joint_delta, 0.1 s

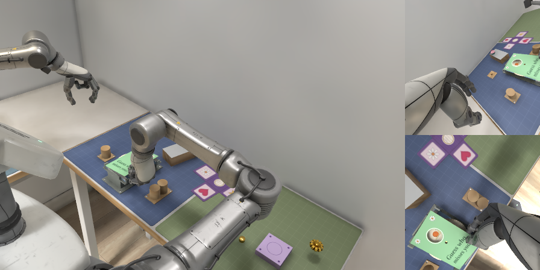R joints 85 32 -64 100 -90 82 6, 497 117 891, 14 78 -61, -13 -60 -79, 0, tips 17 44 135, 26 58 136, 6 60 135, -11 45 64. L joints 102 101 -87 117 107 -56 8, 575 409 1018, 0 0 -100, -88 48 0, 47, tips 13 -19 134, 26 -82 135, 7 -82 135, -11 -44 71. Torso joints 550. Base. Camera -104 -460 1614, 72 40 -57, 52 -85 7

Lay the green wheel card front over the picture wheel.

R501497498496501503500500t499505498i499496499m500498499r500499501 L500500500500500500500501t500500500i500500500m500500500r500500500 B500500500
